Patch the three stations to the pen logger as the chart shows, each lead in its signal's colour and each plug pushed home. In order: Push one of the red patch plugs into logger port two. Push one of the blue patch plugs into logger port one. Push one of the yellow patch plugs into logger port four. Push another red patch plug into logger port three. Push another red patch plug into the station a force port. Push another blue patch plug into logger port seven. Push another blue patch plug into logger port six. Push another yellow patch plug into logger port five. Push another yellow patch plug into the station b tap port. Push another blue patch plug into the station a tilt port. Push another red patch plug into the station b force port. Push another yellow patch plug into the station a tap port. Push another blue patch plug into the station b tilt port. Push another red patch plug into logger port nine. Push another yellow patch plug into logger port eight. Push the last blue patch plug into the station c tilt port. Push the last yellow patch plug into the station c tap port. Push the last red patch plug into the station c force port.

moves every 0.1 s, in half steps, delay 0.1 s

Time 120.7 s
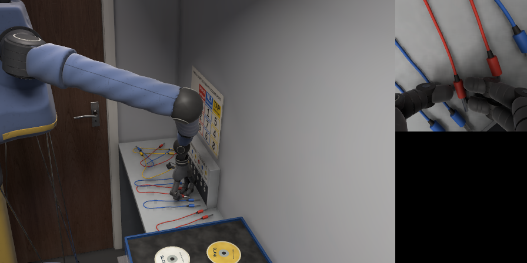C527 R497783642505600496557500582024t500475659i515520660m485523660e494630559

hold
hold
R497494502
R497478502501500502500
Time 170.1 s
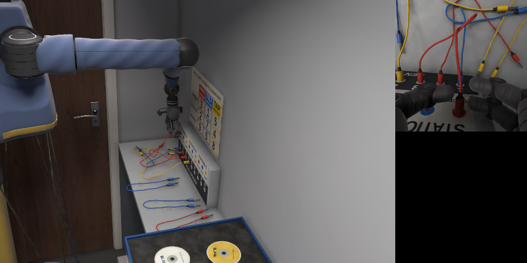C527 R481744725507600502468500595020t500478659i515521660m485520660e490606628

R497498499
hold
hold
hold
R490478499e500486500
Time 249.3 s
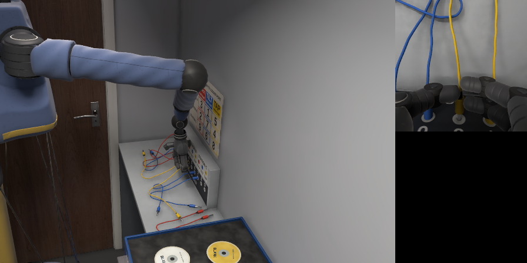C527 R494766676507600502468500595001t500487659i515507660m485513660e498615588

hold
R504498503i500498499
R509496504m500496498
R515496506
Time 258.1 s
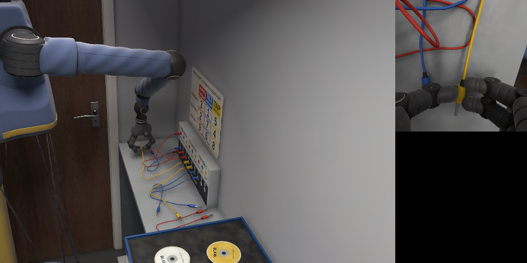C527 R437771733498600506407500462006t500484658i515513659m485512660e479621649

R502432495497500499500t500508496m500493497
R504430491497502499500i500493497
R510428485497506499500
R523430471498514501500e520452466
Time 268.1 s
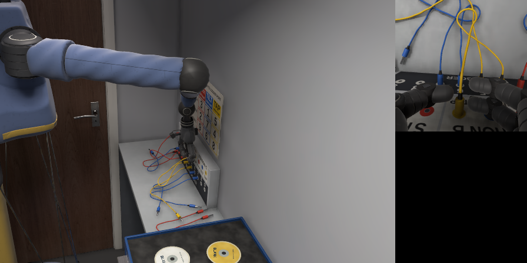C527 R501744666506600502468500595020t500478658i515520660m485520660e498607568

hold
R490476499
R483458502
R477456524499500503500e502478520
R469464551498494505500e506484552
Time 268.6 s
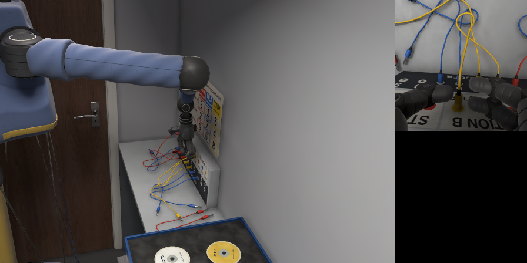C527 R497737669505600503468499595020t500478658i515520660m485520660e498603569

R456476582497474504500e506490577
R444490597497452502500e503494597
R437498601498434501500e498492604
R433502599500424500500
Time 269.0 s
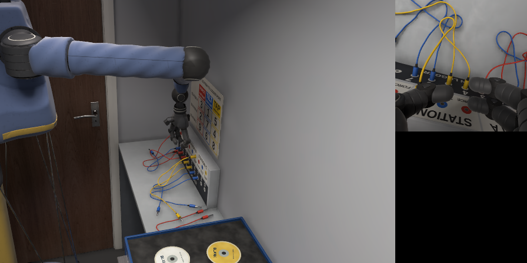C527 R485736689503600502433500574020t500478658i515520660m485520660e498600589

R432500600502420499500
R433500599502420499500e486494599
R433500599502422499500e481490602
R431502602502420499500e477492607
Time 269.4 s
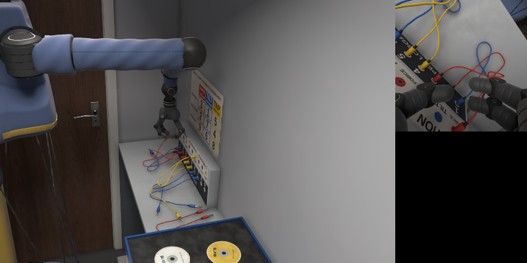C527 R473736709502600505405500530020t500478658i515520660m485520660e495598612

R432502600501420502500e470494606
R436504599503424501500e467492601
R437522592503430501500
R446538580502440499500
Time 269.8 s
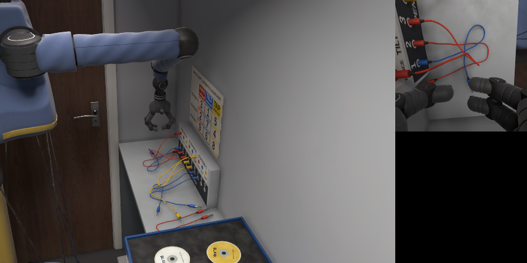C527 R458739730498600505404499472020t500478658i515520660m485520660e487597636

R458562560502458499500
R471576539502478499500
R483584523503490501500e480562534
R489582513
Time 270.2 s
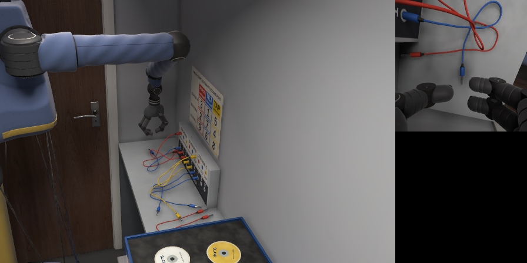C527 R451757741496600505413499451020t500478658i515520660m485520660e481607649

R492568507
R492550507
R496522505
hold
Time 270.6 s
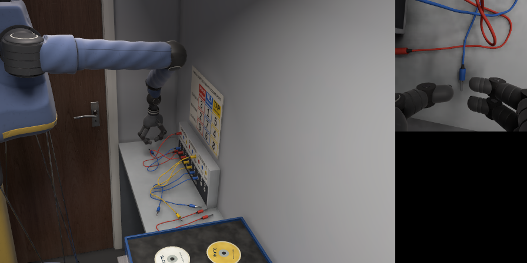C527 R450766742496600505413499452020t500478658i515520660m485520660e478616652

R499498498
hold
hold
hold
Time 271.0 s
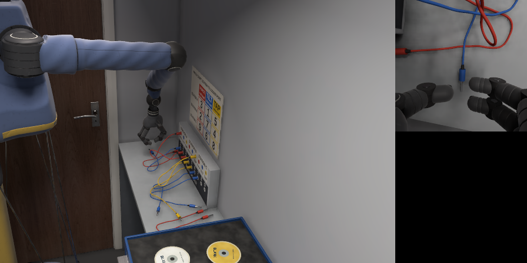C527 R451766742496600506412500452020t500478658i515520660m485520660e479616651

hold
R498498501
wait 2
R496518497499500498500
R496540497499498498500
R496554497499498498500
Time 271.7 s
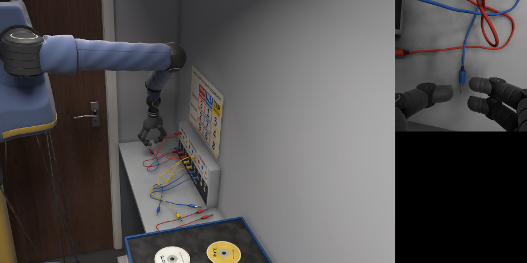C527 R451773741497600505413500451020t500478658i515520660m485520660e478620652

R496554497e491568496
R495546498e494562490
R496536497e492544498
R498524501e491524505
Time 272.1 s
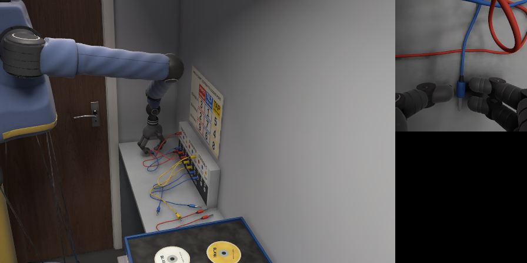C527 R450782741497600505413500451020t500478658i515520660m485520660e476631652

R496518500e492518507
R497508499e497512502
hold
Rt500505500i500496501m500495500
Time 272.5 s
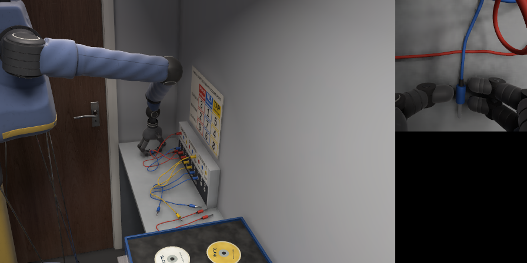C527 R450784741497600505413500451019t500478658i515519659m485520660e475632652

hold
R498500501m500495500
R498494501t500503500i500497501m500495500
R497492499t500500501i500496501m500495500
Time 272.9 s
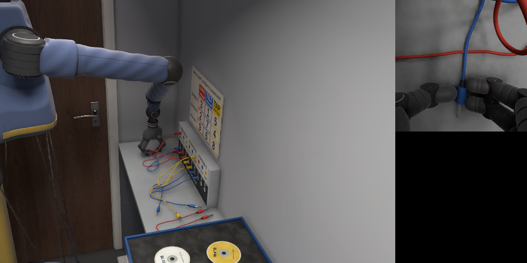C527 R450783741497600505413500451009t500483658i515515660m485514660e475632652

Rt500498500i500496501m500495500
Rt500501499i500500499m500499499
Rt500505497i500499498m500498498
Rt500509495i500497497m500497497
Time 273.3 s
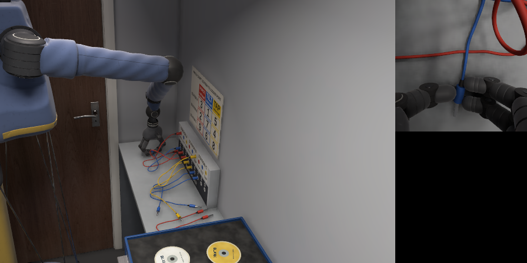C527 R450783741497600505413500451008t500483658i515514659m485513660e476631652

Rt500508496i500495498m500495497
Rt500508497i500494498m500494497
R498484501m500493497
R499462498i500494497
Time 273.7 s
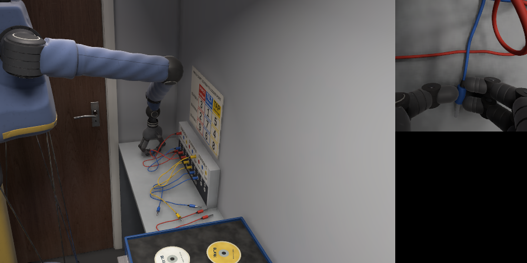C527 R450782741497600505413500451006t500485658i515513660m485513660e476631651

R501442497499500498500i500493497
R503434496
R502430495497500499500
R500430496e510452497
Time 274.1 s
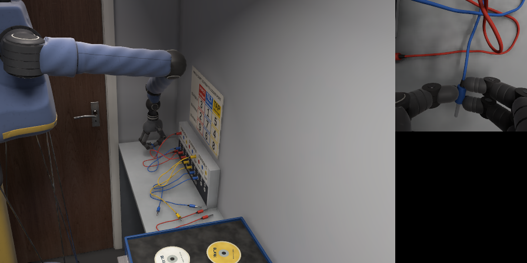C527 R451767739498600505413501451006t500485658i515513660m485513660e479621649

R501430497
R503430496
R504428495496502500500
R505426493496504500500
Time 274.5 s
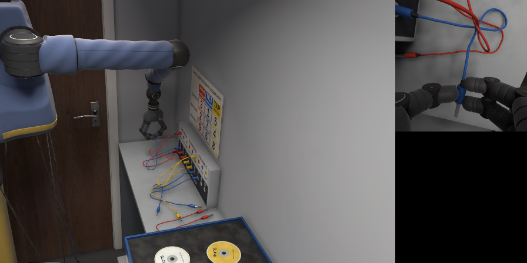C527 R453753738499600504412501452006t500485658i515513660m485513660e482610646

R509426488497518502500e511458478
R520432478497538504500e519470464
R524450469499556507500e526494444
R528478464502568508500e529520436
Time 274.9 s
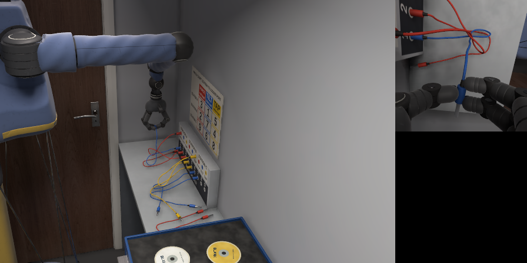C527 R457739733497600503403498477006t500485658i515513660m485513660e487604637

R530492463502572508500
R530498463502574508500
R528498464504574507500
R528496464506574506500e520532425
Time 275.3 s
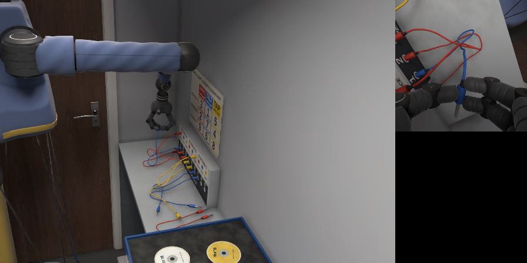C527 R465738724494599509408491539006t500485658i515513660m485513660e492610621

R527498462507574505500e517530424
R527496462509574504500e515532423
R529502461508570502500e511532425
R531512460508564502500
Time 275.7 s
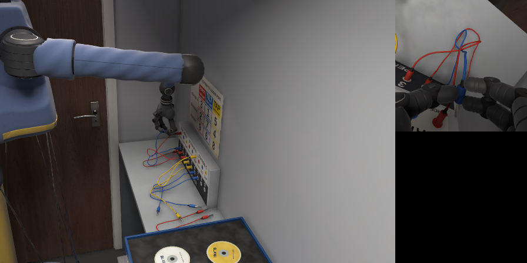C527 R471738717498599516437486577006t500485658i515513660m485513660e496616603

R528520464505548502500
R522528470503524501500
R516522484502508499500
R510512494
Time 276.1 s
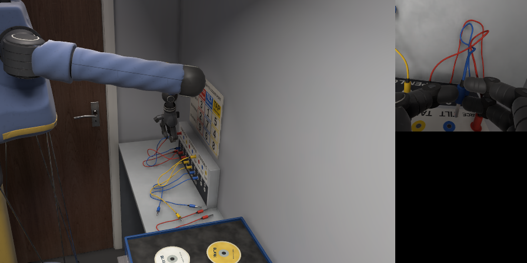C527 R477744711501598519457483589005t500485658i515513660m485512660e496622594

R508498502
R504496503
hold
R498498501
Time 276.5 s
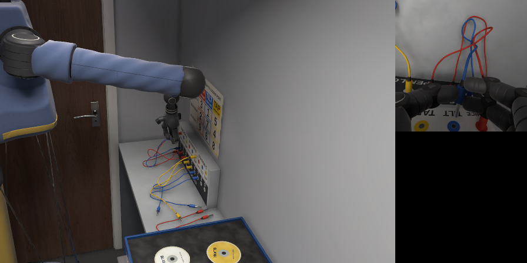C527 R479744711501598519457483589005t500485658i515513660m485512660e496622594

R498496501
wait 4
R497496502
hold
hold
R496498500
hold
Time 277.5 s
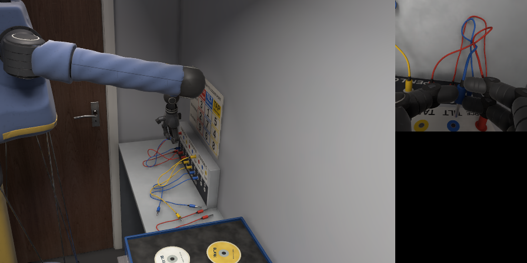C527 R479744711501598520457483589005t500485658i515513660m485512660e496622594

R498498501
R509496504
R518496508498502501500
R520496507
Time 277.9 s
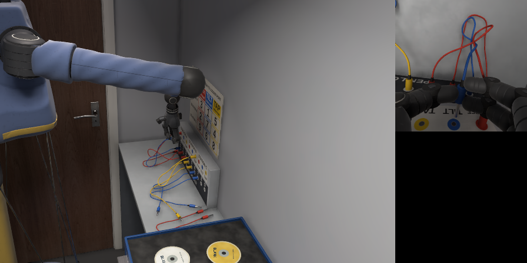C527 R482744712501598519458483589005t500485658i515513660m485512660e496622595

R517498506
R515498506e500494504
R513496507
R513496507
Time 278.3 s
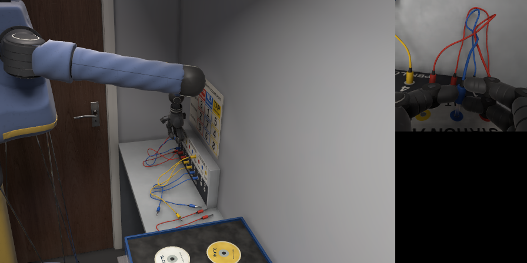C527 R485744713501598519458483589005t500485658i515513660m485512660e496621596

R513498507
R509498504
hold
hold
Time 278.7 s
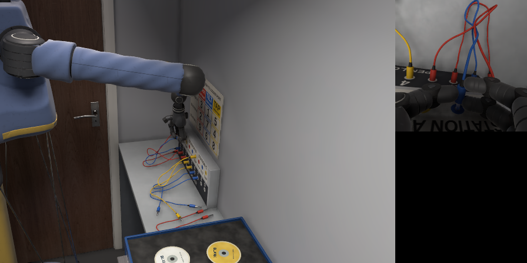C527 R487744714501598519458483589005t500485658i515513660m485512660e496621596

hold
Ri500495497m500494497
Rt500502498i500499498m500499498
Rt500496500i500505500m500505500
Rt500494500i500506500m500507500
Rt500494501i500506501m500507501
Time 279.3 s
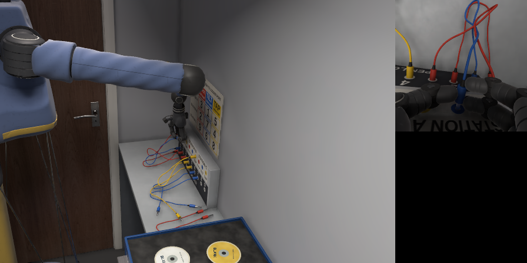C527 R487744714501598519458483589012t500482658i515517660m485516660e496621596

Rt500497501m500504501
Ri500501500m500501500
hold
R490498499500504500500
R479498495501510502500
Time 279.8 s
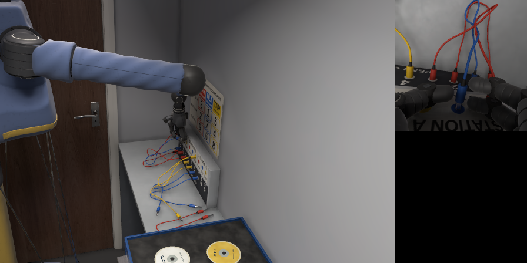C527 R487744714501598519459483590019t500479659i515520660m485520660e496621596

R472498495499514503500
R472498495498514501500
R480498497500508500500
R490498499500504500500
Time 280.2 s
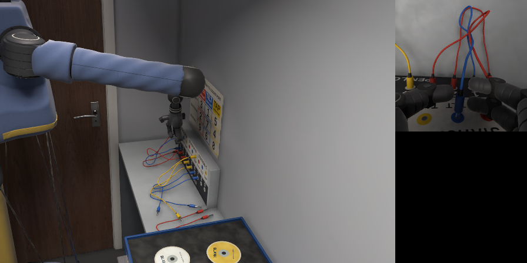C527 R482744712501598519467483593019t500479659i515520660m485520660e496623595

hold
hold
Rt500506500i500495500m500495500
hold
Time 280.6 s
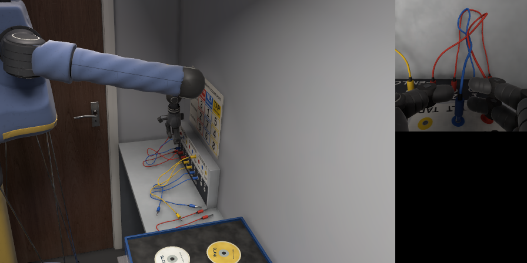C527 R482744712501598519468483593017t500480659i515519660m485519660e496623595

Ri500495500m500495500
Rt500504500i500495500m500495500
Rt500503500i500495500m500495500
Rt500504500i500495500m500500499
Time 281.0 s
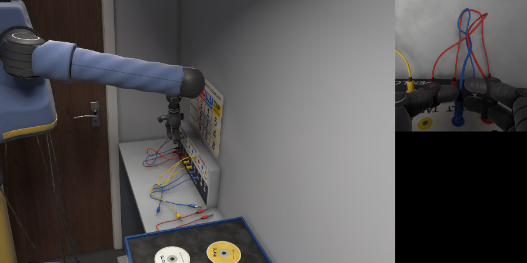C527 R482744712501598519468483593005t500486659i515512660m485513660e496623595

Rt500499500i500495500m500501500
Rt500499499i500495500
Ri500495500
Ri500495500
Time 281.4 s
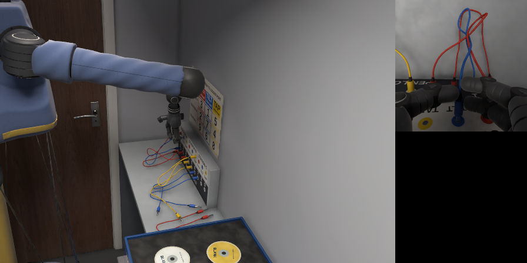C527 R482744712501598518468483593003t500485659i515507660m485515660e496623595

Rt500502499i500499499m500498499
Rt500504498i500499498m500497498
R500498500i500499498
R506498503m500497499
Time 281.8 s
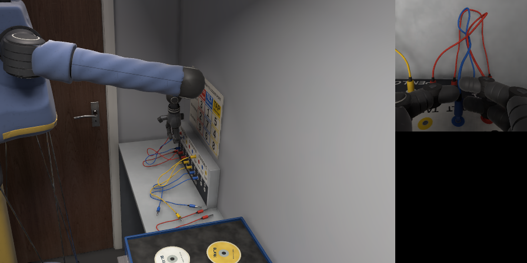C527 R482744712501598518468483593001t500487658i515506660m485514660e496623595

R510496506
R513496507
R516496507
R517498506
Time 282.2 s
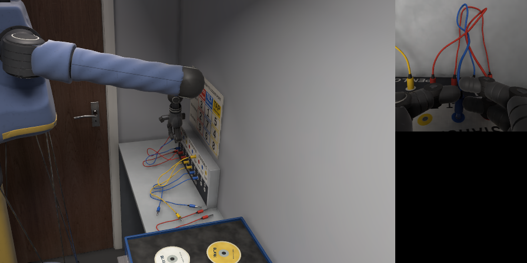C527 R484744713501598518468483593000t500487657i515506660m485513660e496623596

R520498507
R521498509
R518498508
hold
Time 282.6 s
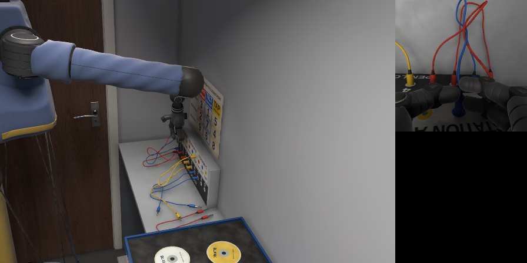C527 R486744714501598518468483593000t500487657i515506660m485513660e496623596

R506498503
R501498502
R496498500e501494502
R490498499e501494502
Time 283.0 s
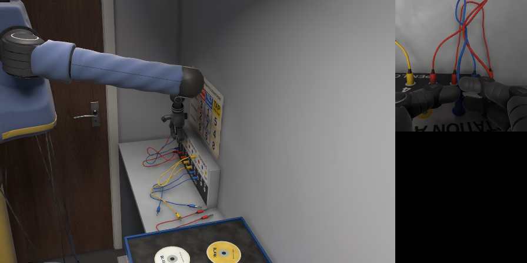C527 R486744714502598519468483593000t500487657i515506660m485513660e496622596

R490498499t500501500i500500499m500499499e500500500
Rt500497501i500506500m500502500e499506498
Rt500492501i500512500m500506500
Rt500491502i500513501m500507501
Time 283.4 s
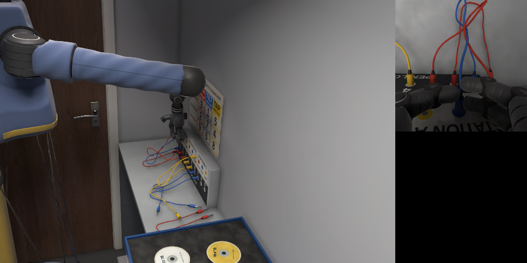C527 R485744713501598518468483593007t500484658i515511659m485515660e496622596

Rt500494501
Rt500497500m500503500
Rm500501500
hold
hold
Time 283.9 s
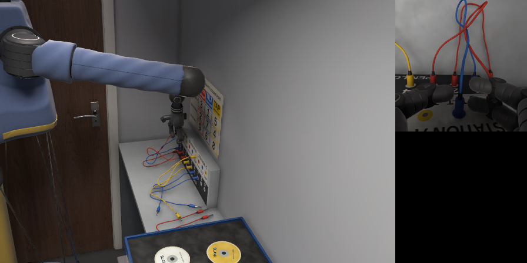C527 R485744713501598518468483593020t500478658i515521661m485521660e496622596

hold
R490478499
R484460500498500501500t500501500i500499499
R480458513494500501500t500503499i500498499m500498499
R474466535488498500500t500502500i500498500m500498500
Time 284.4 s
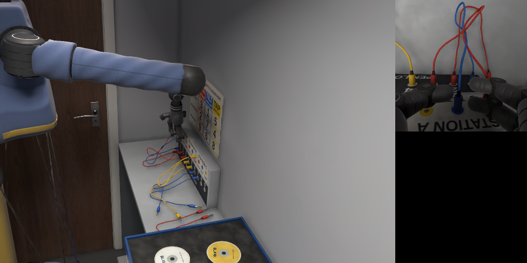C527 R483739713501598518468484593020t500478658i515520660m485521660e496619598

R461480562482488501500t500502499i500498499m500498499e483476614
R448494579479478500500t500504498i500496498m500496498
R442504580481472499500t500499500i500500501m500500501
R445506569486470499500t500499501i500501501m500500501
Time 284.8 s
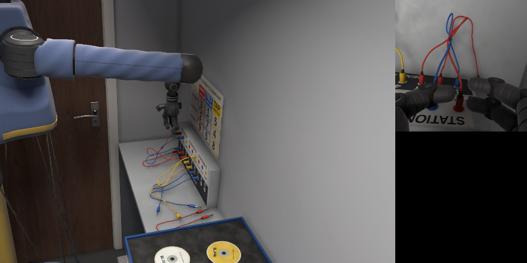C527 R473737729499600504455496589013t500482657i515517659m485517659e491615624

R456504549492480498500m500501501
R468502534496490497500
R482500517
R492498507500498500500
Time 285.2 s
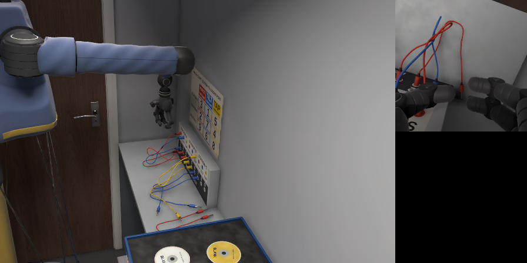C527 R466738737500600500446500584016t500480658i515519660m485518660e486616637

hold
hold
R497522499
R497548499e492528511
